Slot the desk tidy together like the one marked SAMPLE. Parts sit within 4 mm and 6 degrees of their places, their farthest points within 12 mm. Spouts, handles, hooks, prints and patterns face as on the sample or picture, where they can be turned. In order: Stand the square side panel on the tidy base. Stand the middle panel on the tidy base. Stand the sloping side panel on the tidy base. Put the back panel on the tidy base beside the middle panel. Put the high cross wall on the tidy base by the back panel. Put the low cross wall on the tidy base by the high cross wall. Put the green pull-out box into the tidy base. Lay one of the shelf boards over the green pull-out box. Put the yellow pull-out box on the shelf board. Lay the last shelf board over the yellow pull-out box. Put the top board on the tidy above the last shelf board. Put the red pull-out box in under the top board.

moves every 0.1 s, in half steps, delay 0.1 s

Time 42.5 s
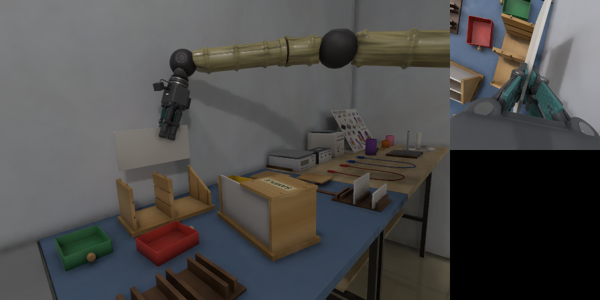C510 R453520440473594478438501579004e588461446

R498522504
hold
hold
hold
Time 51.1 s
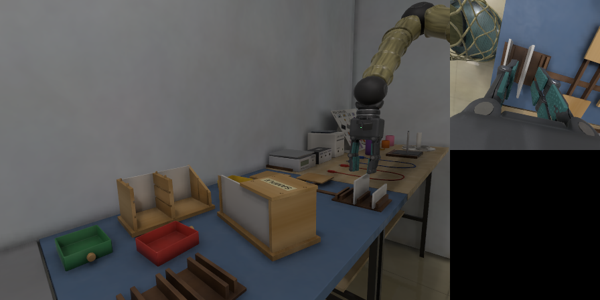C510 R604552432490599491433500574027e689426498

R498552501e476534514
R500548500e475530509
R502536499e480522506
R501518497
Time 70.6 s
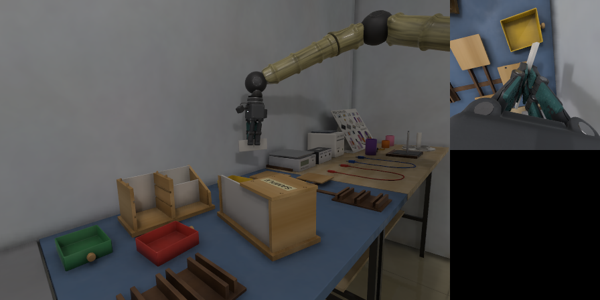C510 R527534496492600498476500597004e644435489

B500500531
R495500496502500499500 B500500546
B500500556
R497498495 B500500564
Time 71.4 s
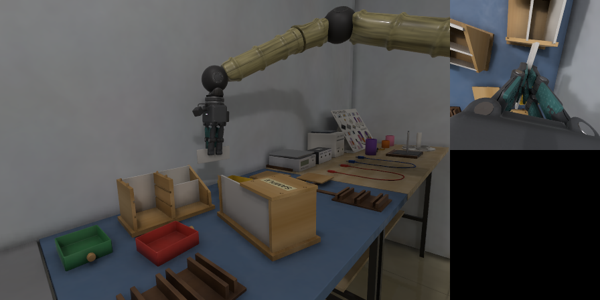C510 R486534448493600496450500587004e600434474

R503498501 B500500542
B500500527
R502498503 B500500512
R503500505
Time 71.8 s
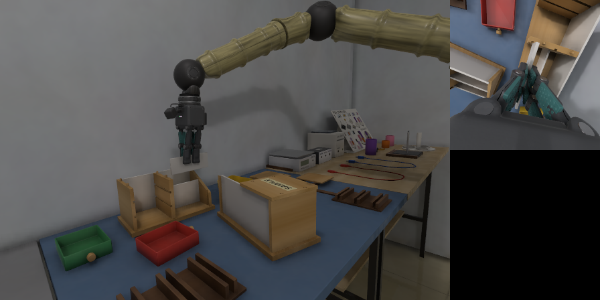C510 R472534421494600495439500579004e581434463

R503500505
hold
hold
hold
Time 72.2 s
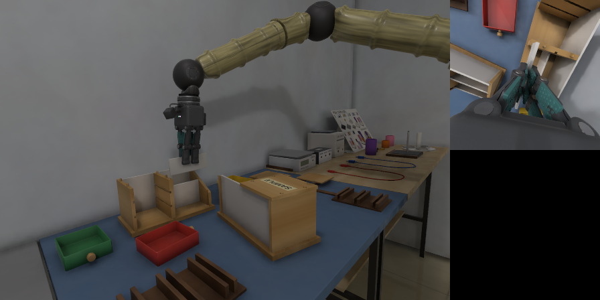C510 R472535422493600495439500579004e581434463

hold
R501502502
R502504503
R502504503500502500500
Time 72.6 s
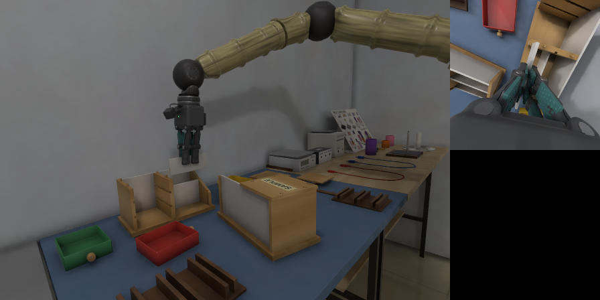C510 R472535422493600495439500579004e581434463

hold
hold
hold
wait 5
R498498497
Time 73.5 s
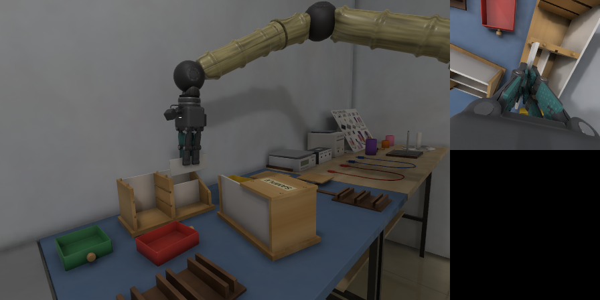C510 R472535423493600495439500580004e582435464

hold
hold
hold
R501506497501500502500
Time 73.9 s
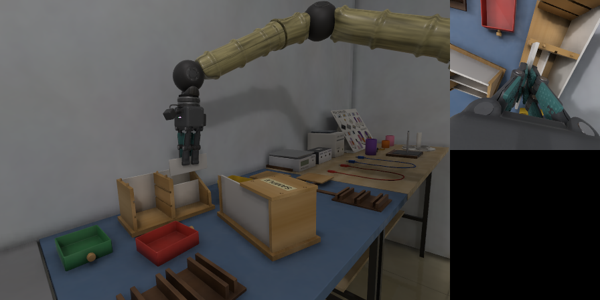C510 R472535422493600495439500580004e581435463

R499512496
R498514497501498502500
R499512498
R499512498502500499500
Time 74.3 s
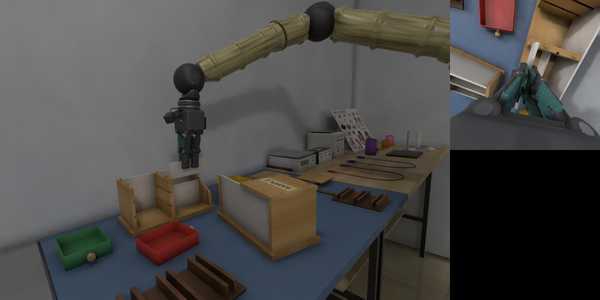C510 R472538422492600496439499579004e581435463

R501510497
R501508497
hold
hold
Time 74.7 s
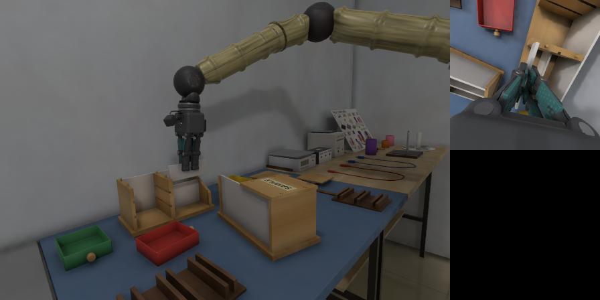C510 R472539422492600496439498579004e580436463

hold
R500522500
R499542498
R499556498e488530501
R501558497e486534500
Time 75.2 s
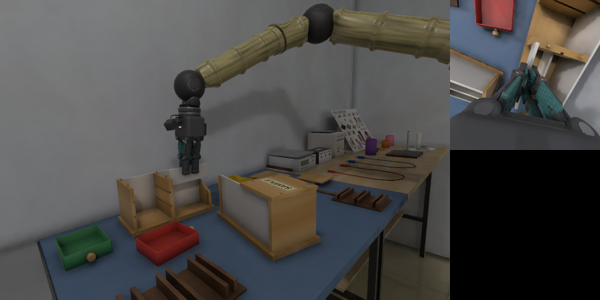C510 R472543421492600496439498579004e579437462

R502548499
R502534499
R502526499
R502522499
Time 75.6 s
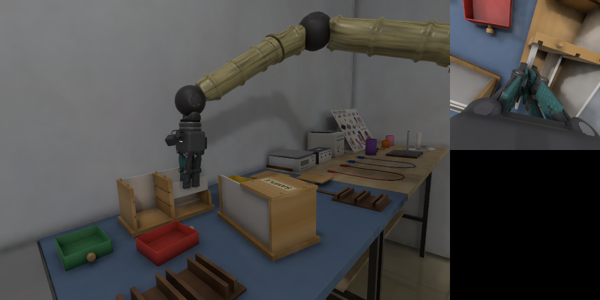C510 R472553421492600496439499579004e577443462

hold
R499506498
hold
hold
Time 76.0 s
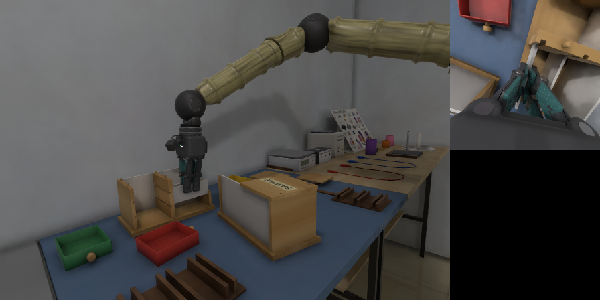C510 R472555422493600496439499579004e576444462

R501522497
R501542497
R498548497
R498544497e489528498
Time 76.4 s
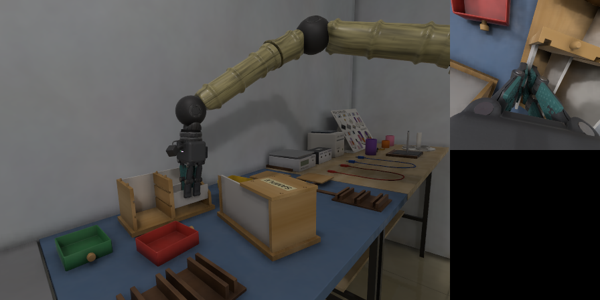C510 R472560422493600496439498579004e575446462

R501536497e493524500
R501530497
R501520497
hold
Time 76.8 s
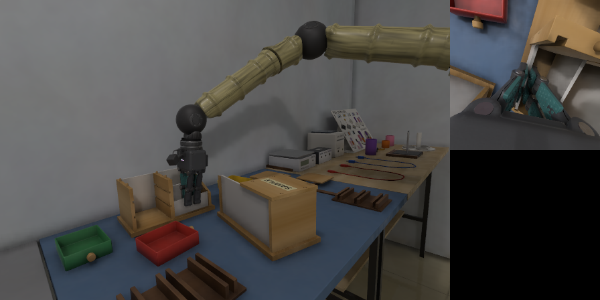C510 R472565421492600496439498579004e574450461

hold
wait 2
R499512498
R498504501
R489504512500496500500
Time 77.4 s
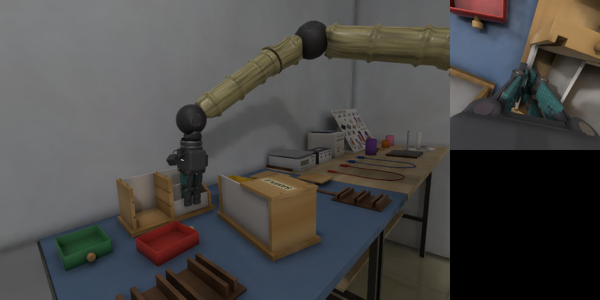C510 R471565421493600496439499579004e574450461

R477504527500492500500
R469504540500492500500
R463504546500492500500
R466504539501494502500e493526500
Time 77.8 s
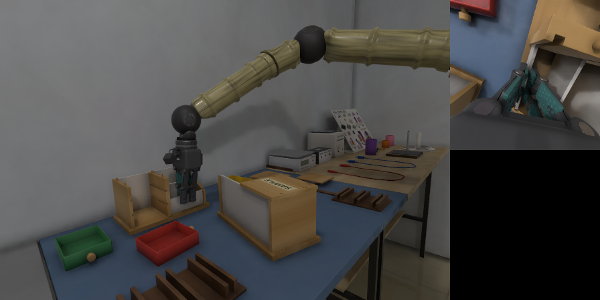C510 R466565429494600495434500575004e573454462

R474504529503496501500e493526500
R479504523e497518499
R484504520e495512496
R491504511e497504495
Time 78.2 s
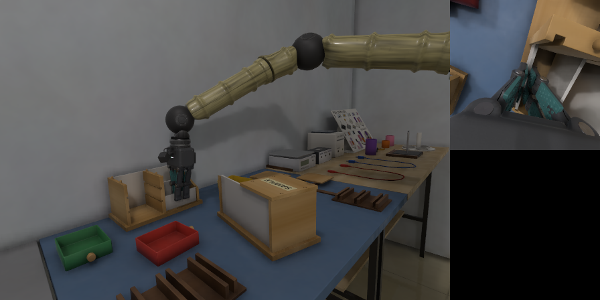C510 R461565434493600495432499574004e572459462

R496504505
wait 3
R500500500500500500500
hold
hold
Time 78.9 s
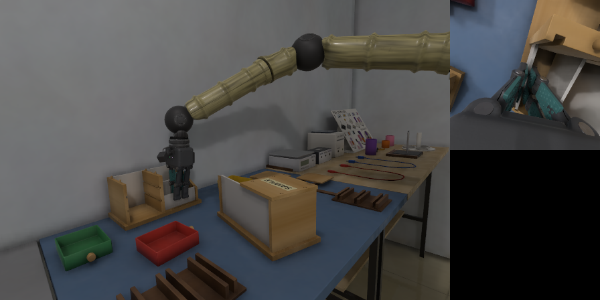C510 R461565434493600495432499573004e572459462

hold
R500502500500500500520
R498502501
R497504499
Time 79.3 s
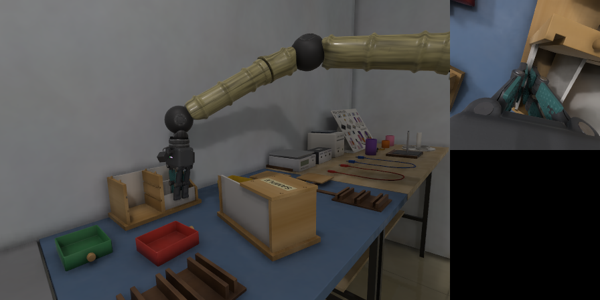C510 R461565435493600495432499573019e571459462

R499502498
R502492499
R500470500
R500444500
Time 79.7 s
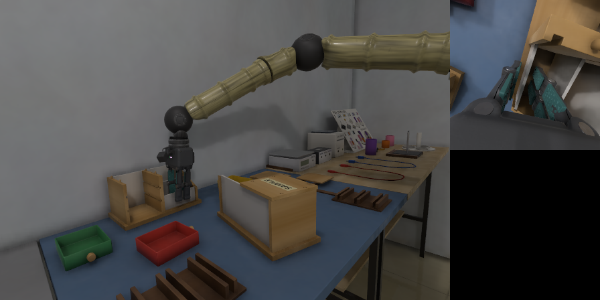C510 R460563435493600495432499573026e572457462

R499418498e514456503
R501406497503502501500e516450502
R498410497e513454498
R496424491500506500500
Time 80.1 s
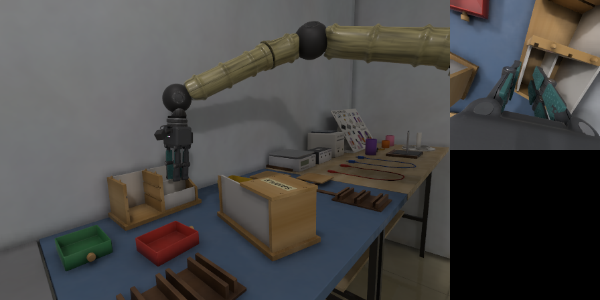C510 R460544434493600496433498574026e575447462

R488446479501516502500
R479466461505526504540
R470484441506538506540
R461492427508548509540e462478429
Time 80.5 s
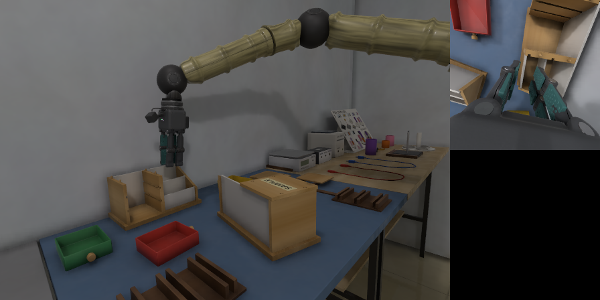C510 R457536428490600499445495583038e574441458

R453498416508556512540e458480412
R452502410507562514540e456480397
R449502406508564519540e458482391
R451500405506562520540e461488387
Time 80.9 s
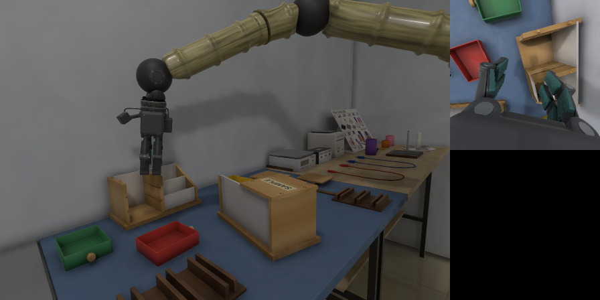C510 R445536407482598513493486599093e563436433

R451500405504560521500e463496383
R451502408504560524500e467504382
R451504408502560528500e471510380
R453506411500556529500e472522386
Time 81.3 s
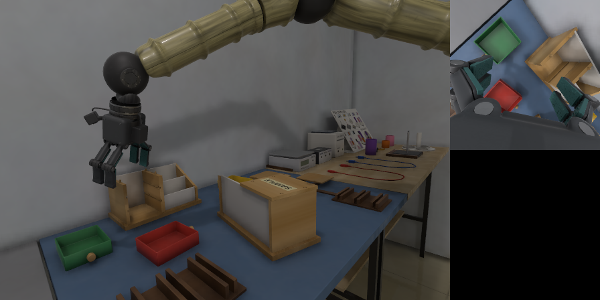C510 R436536389475594524535486593112e557436413

R458512422499548524500
R465526437500540522500
R472542451501532519500
R482558462498522516500e483554456
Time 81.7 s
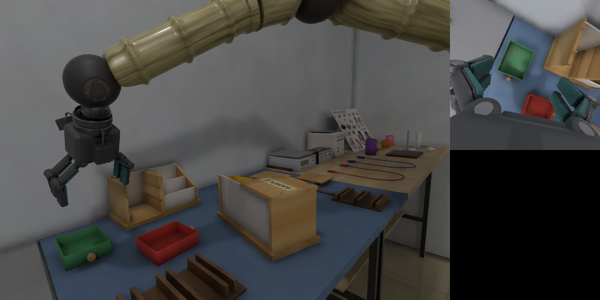C510 R426542372469589534568496573112e551446386

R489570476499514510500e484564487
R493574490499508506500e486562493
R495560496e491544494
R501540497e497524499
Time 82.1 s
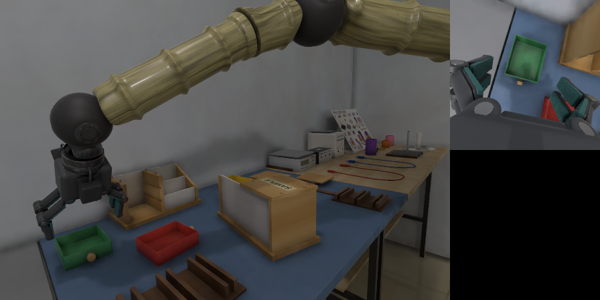C510 R424555368467587536574500568112e548457384

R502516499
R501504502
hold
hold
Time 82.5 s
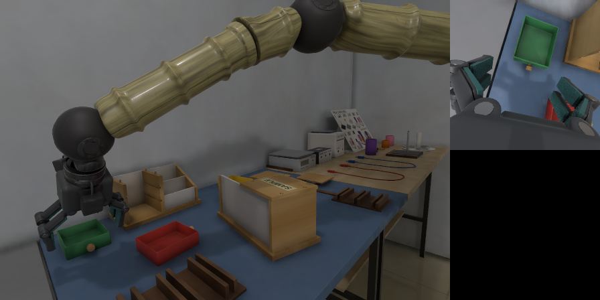C510 R424559368467587536574500568112e547460384

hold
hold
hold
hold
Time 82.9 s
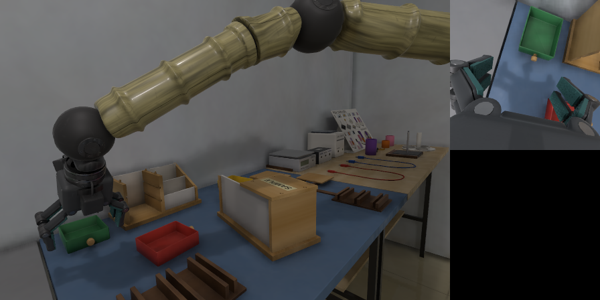C510 R424559368467587536573500568112e547460384

hold
hold
R501500502
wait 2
R491498518
R478500539500502500500
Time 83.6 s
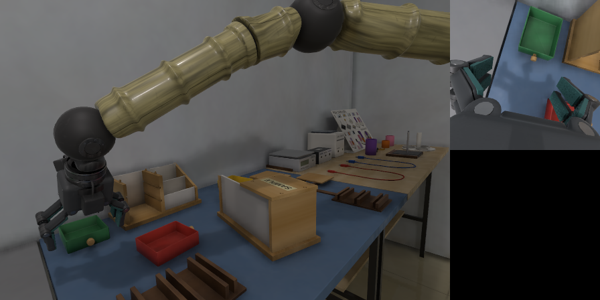C510 R423558370467587536573500568112e547461384

R468502557
R465502562500502500500
R469500554
R478502539
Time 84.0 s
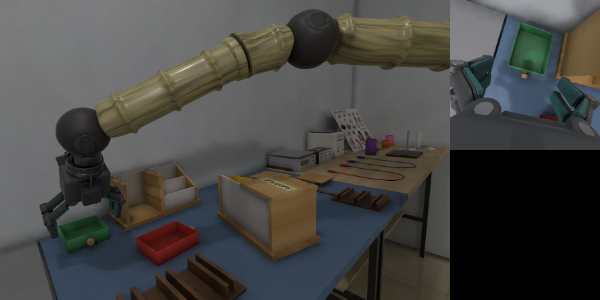C510 R416559382468588536575500567112e546470388

R487500521
hold
hold
hold
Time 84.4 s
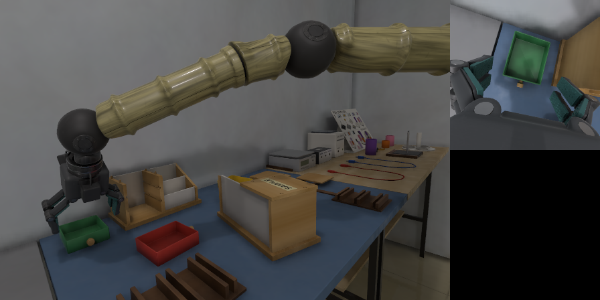C510 R415559385467587536574500567112e546473388

hold
hold
hold
R501516497502500499500
R502534496
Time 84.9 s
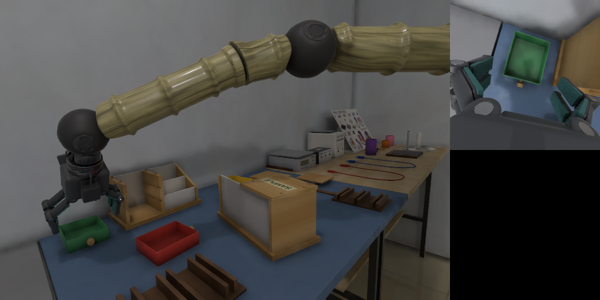C510 R415559385467587536574500567112e546472388

R502548496
R500546500501500502500
R500542500
R500534500
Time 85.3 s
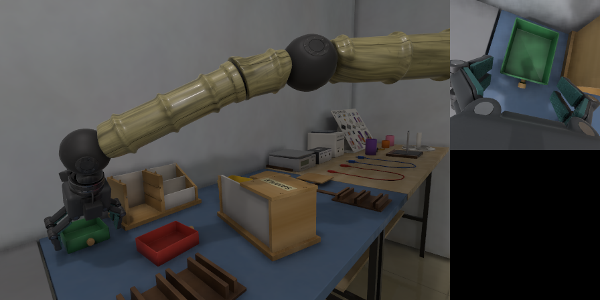C510 R415570385467587537574499567112e546482385

R500518500
hold
R500498500
R502500499500500500473
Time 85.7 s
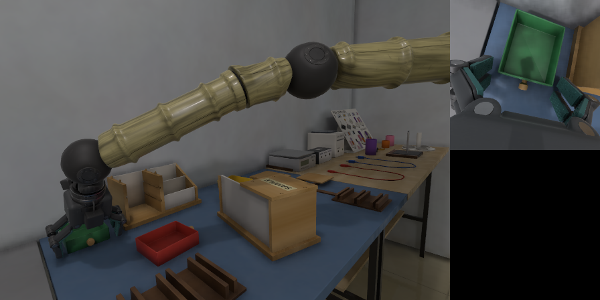C510 R415573385467587537574499567112e546484385

hold
hold
hold
hold
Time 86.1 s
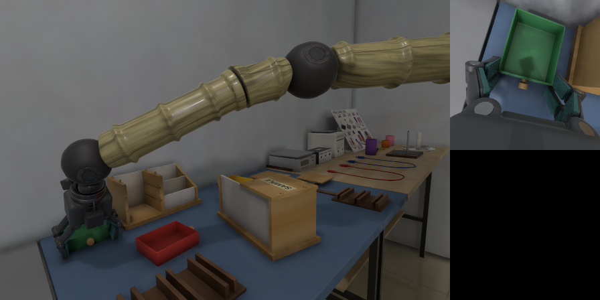C510 R415573384467587537574499567091e546484385

hold
R500500500500500500492
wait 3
R500480500
R500456500e499466513
R501426502e502440518
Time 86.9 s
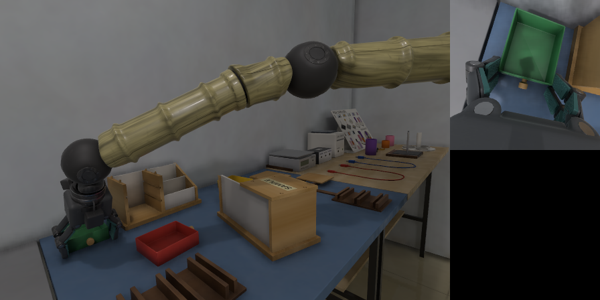C510 R415570384467587537574499567091e546480386

R503408501e505426518
R500394500
R506400498
R514410500
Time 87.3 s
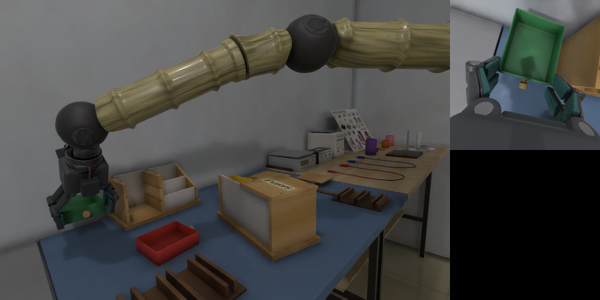C510 R415553385467587537574500567091e546468388

R524422501
R540438499500502500500e521414527
R555456499499504498500
R572472500499504498500
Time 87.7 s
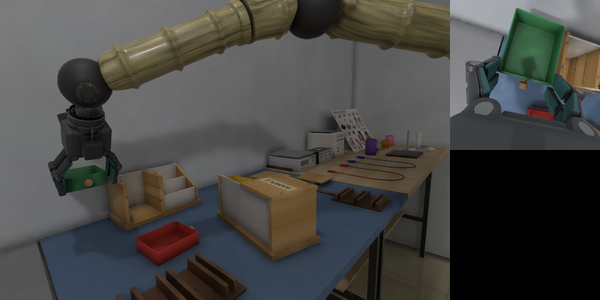C510 R421536384467587537575500566091e550448393

R588482499499504498500
R600490498500506500500e542402520
R604498498499506498500e542412516
R598508499501506497500e538428506
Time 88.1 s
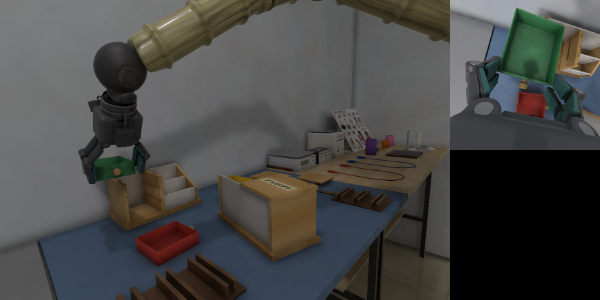C510 R442531384468587538577501564091e561421398

R588516499e532446501
R575530498501504497500
R561544498499504498500
R540560499
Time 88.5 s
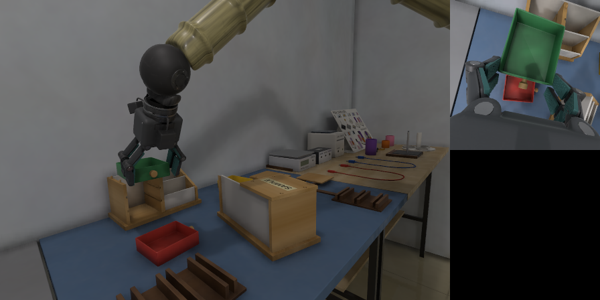C510 R460536384469587539579500561091e566412397

R526572499e485522488
R514580500e476538489
R506582501500502500500e472546487
R496568505
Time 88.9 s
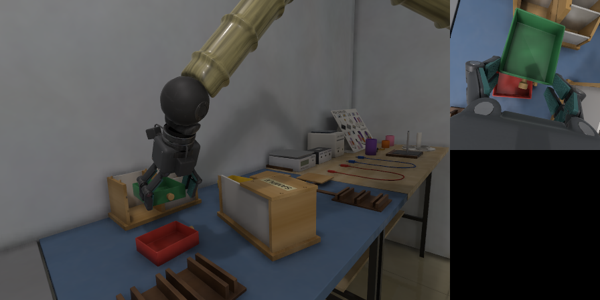C510 R465550384470587539579500561091e563417395

R489550512
R482530519
R478512524
R487504516
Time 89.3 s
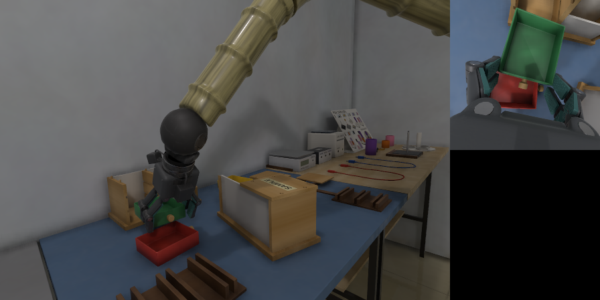C510 R462562387471587539580500560091e558427395

hold
R499498498
hold
hold
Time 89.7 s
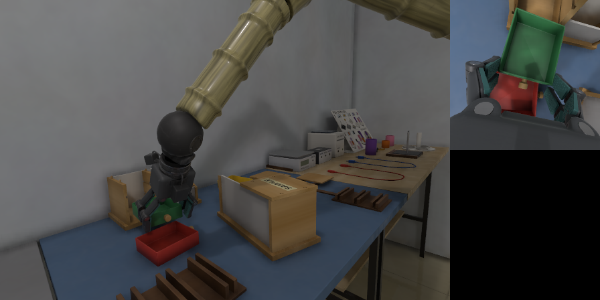C510 R460562388470587539580500560091e558427395

hold
hold
hold
R497500502
R494502506500498500500
